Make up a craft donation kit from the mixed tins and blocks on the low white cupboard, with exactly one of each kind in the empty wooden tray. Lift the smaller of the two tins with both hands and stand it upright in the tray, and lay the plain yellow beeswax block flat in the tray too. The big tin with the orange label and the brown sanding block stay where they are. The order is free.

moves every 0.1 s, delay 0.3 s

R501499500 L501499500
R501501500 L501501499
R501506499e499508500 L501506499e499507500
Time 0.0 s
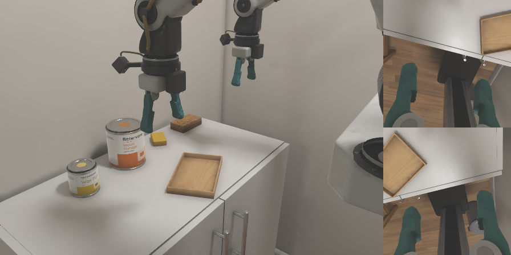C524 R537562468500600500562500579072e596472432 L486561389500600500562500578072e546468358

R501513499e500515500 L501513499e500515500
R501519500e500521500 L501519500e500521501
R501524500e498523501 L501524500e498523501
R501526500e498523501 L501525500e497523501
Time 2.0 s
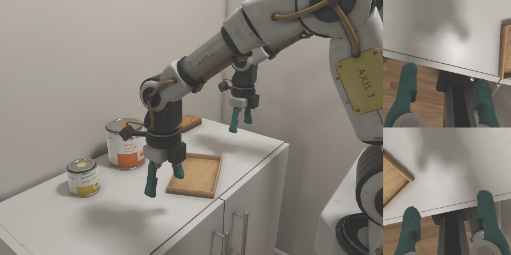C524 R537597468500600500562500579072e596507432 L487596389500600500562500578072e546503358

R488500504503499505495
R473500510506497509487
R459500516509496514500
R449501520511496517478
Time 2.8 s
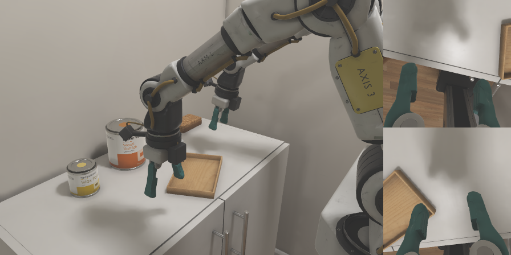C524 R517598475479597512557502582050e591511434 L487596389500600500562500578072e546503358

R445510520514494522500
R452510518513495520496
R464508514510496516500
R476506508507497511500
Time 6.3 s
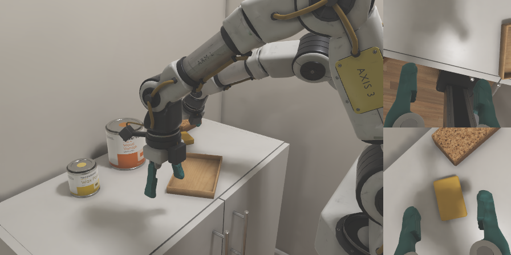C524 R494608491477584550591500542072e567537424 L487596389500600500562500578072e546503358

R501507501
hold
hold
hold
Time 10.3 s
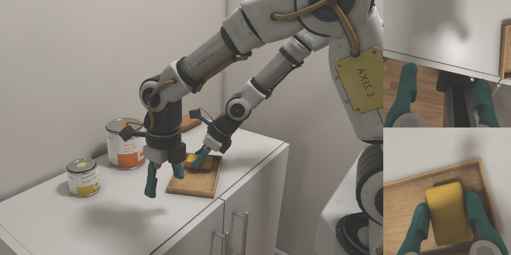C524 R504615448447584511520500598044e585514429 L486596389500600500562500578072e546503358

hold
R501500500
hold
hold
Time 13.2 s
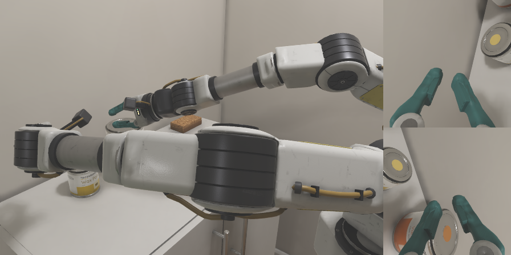C524 R451576433410535526472408527015e570534399 L422576402465536587530592474013e511546323

hold
hold
L502499500
hold
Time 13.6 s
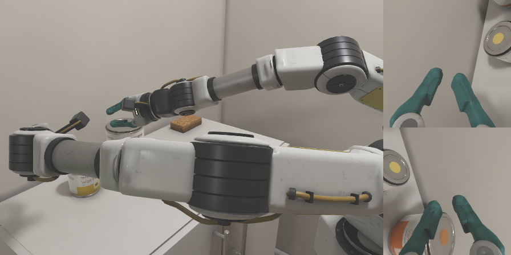C524 R450576433410534526472407525015e569535399 L422576402466534588528593475013e511548324

hold
R503499500
hold
R502498500
hold
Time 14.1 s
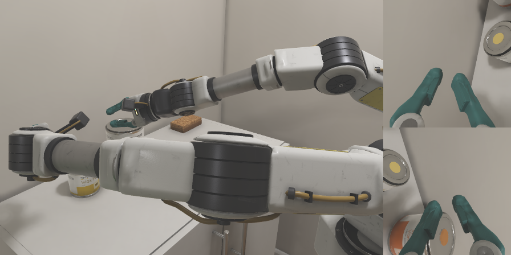C524 R450576433410534526472407525015e569535399 L422576402466534588528593475013e511548324

hold
R502501500 L502501500
R502507500e499509502 L502507500e499509502
R502515500e499517503 L501515500e499518502
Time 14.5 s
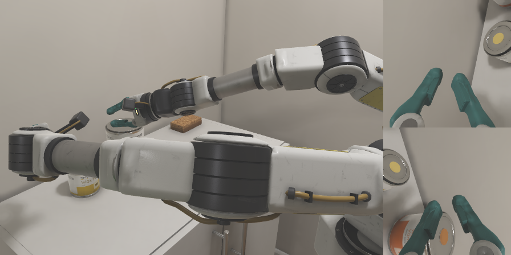C524 R450576433410534526472407525015e570534399 L422576402466534588528593475013e511548324

R501522500e499524501 L501521501e499524502
R501526500e498526499 L502525501e499525501
R502524500e498525499 L502524500e499524501
R502519500e499522501 L501519499e499522501
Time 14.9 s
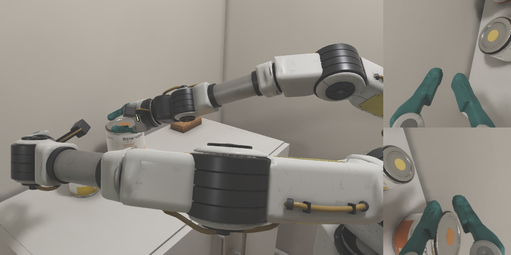C524 R450581433410534526472407525015e569538399 L422581402466534588528593475013e511551324

R502519500e499522501 L502518500e499522501
R502518501e499521502 L502517500e499521501
R502513500e501518504 L502513500e500518502
Re501509504
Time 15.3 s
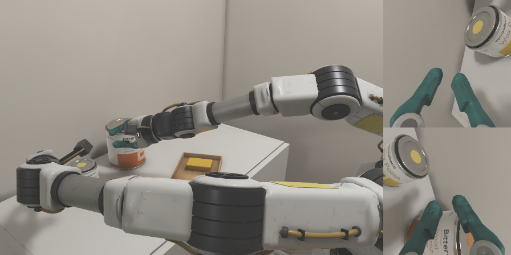C524 R450592433409534526472407525015e569550398 L422592402466534588528593475013e510563324

hold
hold
R501500500
hold
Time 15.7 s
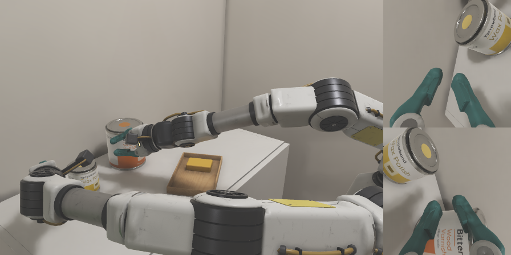C524 R450596433410534526472407525015e570554399 L422596402466534588528593475013e511568324

R500502500 L501501502
R495509500 L501508508
R489516500 L501516513
R485520500 L501520516
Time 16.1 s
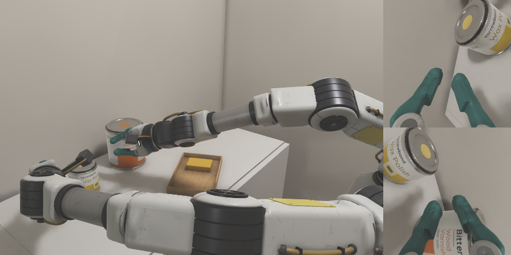C524 R450596433410534526472407525015e569555399 L422596402466534588528593475013e511568324

R486521499 L502521516
R487519498 L503518516
R488516497 L504515514e496517506
R491510496 L505509512e498511504
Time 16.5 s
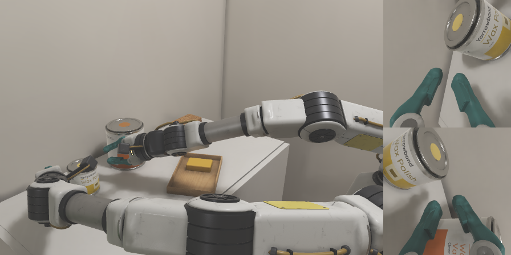C524 R445603433410534526472407525015e566562401 L421603408466534588528593475013e509571327

R493504495 L506504509
R494500493 L508500508
R496499494 L508498506
L507498505
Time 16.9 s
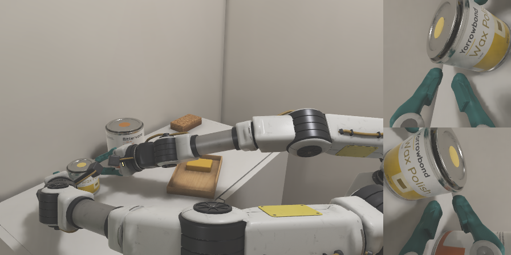C524 R439609431410534526472407525015e562574407 L423609414466534588528593475013e508576330

R499498494499499501497
hold
R500498494 L506499507
hold
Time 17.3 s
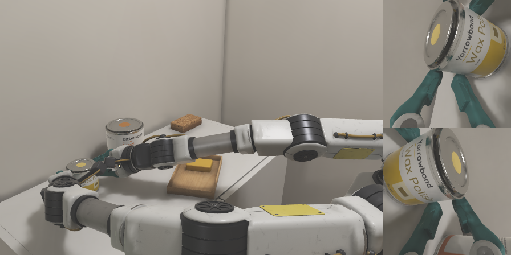C524 R438609431410534527472407525015e561577409 L424609414465534587528593475013e508576329

hold
R501484494 L507485507
R503471494500498501500 L509472507
R514467494500497501500 L521468507500501500500
R527473495500496501500 L535474508501499500500
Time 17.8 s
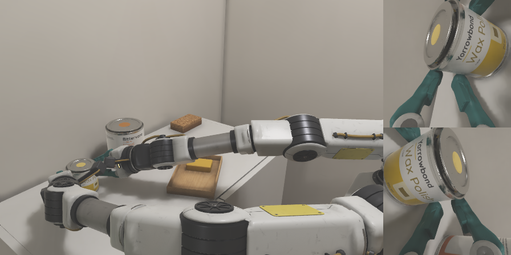C524 R438609431410535527472407525012e562576409 L423609414465534587528593475013e508574328

R538483497499495501500 L545485509501498500500e513481475
R543493498499495501500e522463476 L551494509500498500500e514486476
R544498500499495500500e521471478 L553498510500499500500
R543498500499495500500e521474484 L553498509500499500500
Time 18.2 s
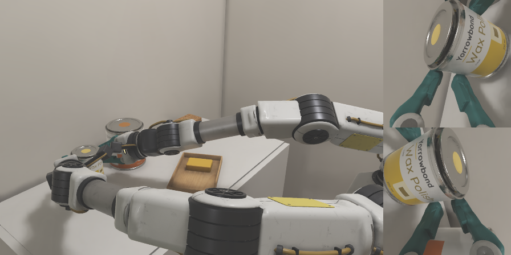C524 R443599432409534525472407524012e566561403 L430599415463534586528593476013e511566323

R543498500499495500500e521475490 L553498509500499500500
R543499499499495501500e521477494 L553499509500498499500
R543499499500495501500 L553499509500498499500
R542499499500495500500 L552498509500498500500
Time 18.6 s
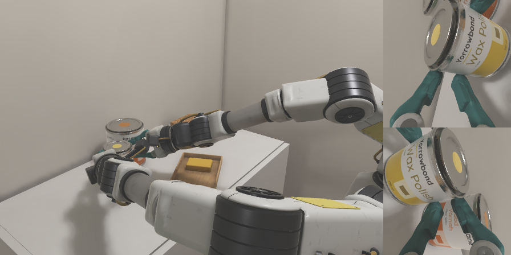C524 R465597434408534519470407523012e578544393 L452598417458534584530593477013e520557312

R542499499499495500500 L552498509500499500500
R542500499499494500500 L552499508501499500500
R542501499499494501500 L552500508501498499500e508488503
R539503498499494501500 L549502508500498500500e505489507
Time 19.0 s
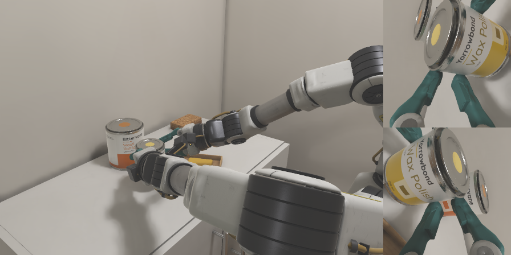C524 R482597436407534515469407521012e585536392 L469597418453534582531593479013e525551310

R531507497 L540506508500499500500e499494508
R521509496499496500500 L529508507500500500500e494500508
R509506495 L517506506
R502502494
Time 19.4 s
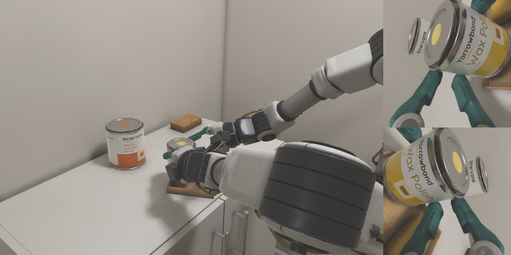C524 R500598438406534510468407520012e594528396 L489598420449534579532593481013e530544311

L506499505
L506498505501501500500
hold
hold
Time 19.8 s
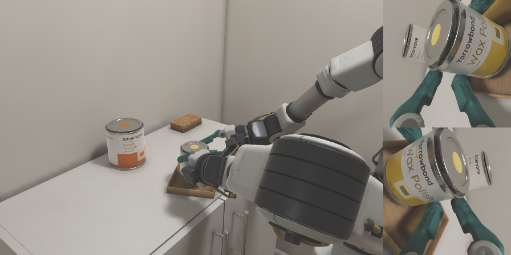C524 R506601439406534508468407519012e595527397 L495601420448534578532593481013e529544312

R497506493 L504506505
R497513493 L504512505
R496515493500498501500 L503514505
R497513493 L504513505
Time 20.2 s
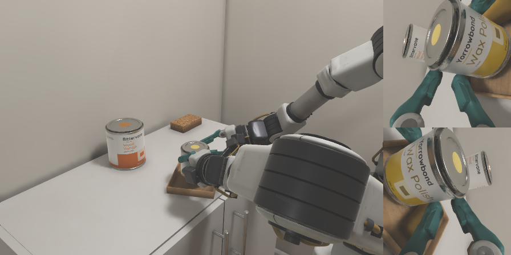C524 R507601439406534508468407519012e595527397 L495601420448534578532593481013e529544312

R498509493 L505509505
R498505493 L505505505
R498502493
hold
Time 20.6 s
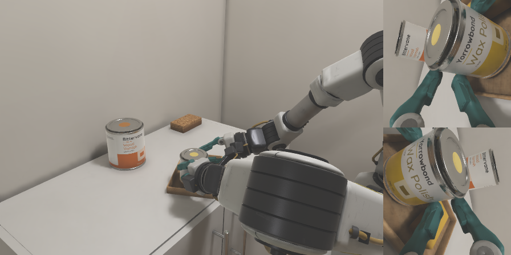C524 R506607439406534508468407519012e589532395 L495607420448534578532593481013e524550313

hold
R501498499499498500512 L502497499500502499510
R505496504499498500520 L499495494500502499519
R509490507 L498490491e511497488
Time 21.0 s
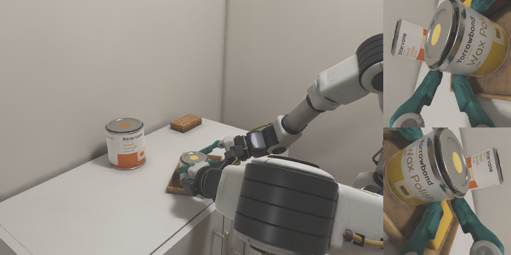C524 R506608439406534508468407519012e589533394 L495608420447534578532593481013e523550313

R511482507500500501535 L499483489500500500529e516492486
R513469506 L501469487e528481485
R516459507500500500523 L501459484501500500518e540474484
R518455511 L500456480e547476483
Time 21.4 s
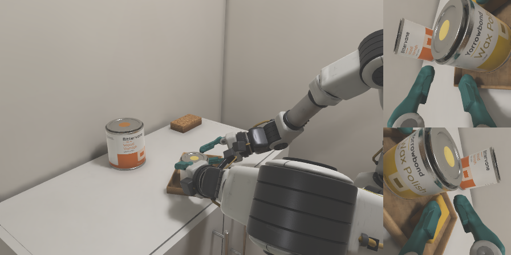C524 R508606441406534506467407519028e590531396 L494606417449534579533593481037e526549310

R519457516500500500511 L496458478500500501511e547482484
R516467515 L495466481e537489488
R512478511 L496475487e526495492
R506487506 L497486493
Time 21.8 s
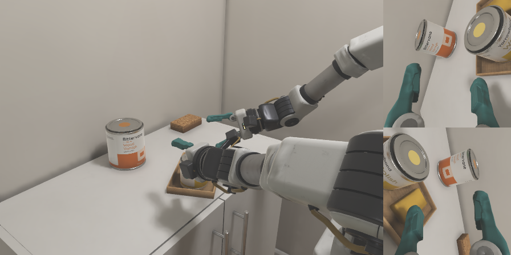C524 R514589445406534506468407519068e607520406 L494589410449534579533593481068e543539303

hold
hold
hold
hold
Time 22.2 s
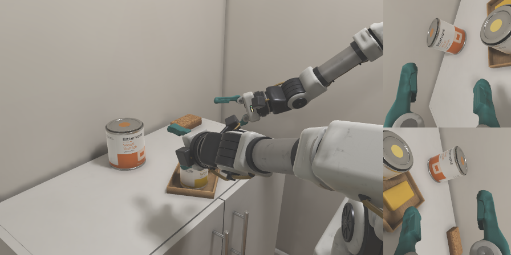C524 R518581449406534506468407519072e625517422 L493581405449534579532593481072e555536300

hold
L501498500
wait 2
L502499500
hold
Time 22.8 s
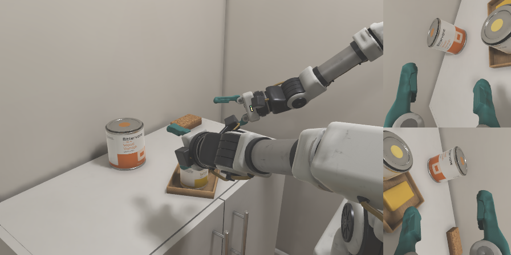C524 R518581449406534506468407519072e625517422 L492581405449534579532593481072e555536300

hold
hold
hold
hold
hold
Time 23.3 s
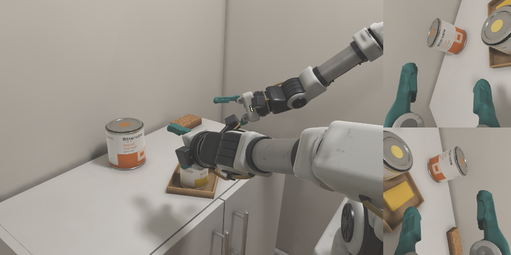C524 R518581449406534506468407519072e625517422 L493580405449534579532593481072e555536300

hold
hold
hold
hold
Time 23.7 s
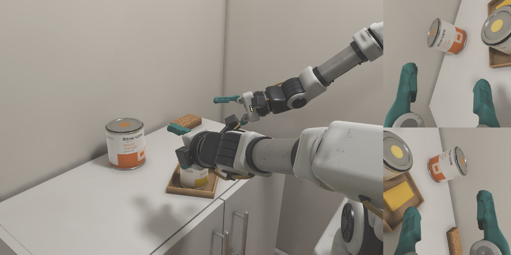C524 R518581449406534506468407519072e625517422 L493581405449534579532593481072e555536300

hold
hold
hold
hold
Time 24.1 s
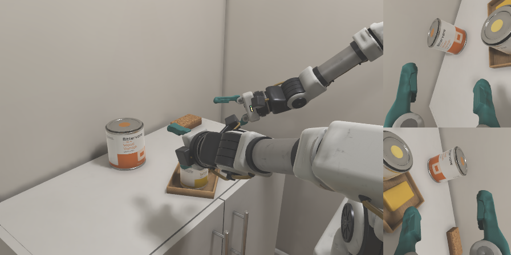C524 R518581449406534506468407519072e625517422 L493581405449534579532593481072e555536300

done
